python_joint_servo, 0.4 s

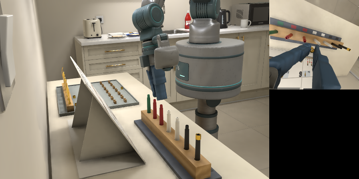R joints -42 48 90 22 37 26, 472 471 165, -6 24 -97, 2 97 24, 11. Torso joints 275. Base. Camera 785 1216 444, -28 -91 -30, -95 30 -4
arm.servo_j([-0.733, 0.846, 1.565, 0.378, 0.638, 0.451])
arm.gripper.move(0.011)
torso.move(0.275)
base.move(0.000, 0.000, 0.000)

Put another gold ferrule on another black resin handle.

arm.servo_j([-0.839, 0.937, 1.385, 0.397, 0.625, 0.526])
arm.gripper.move(0.000)
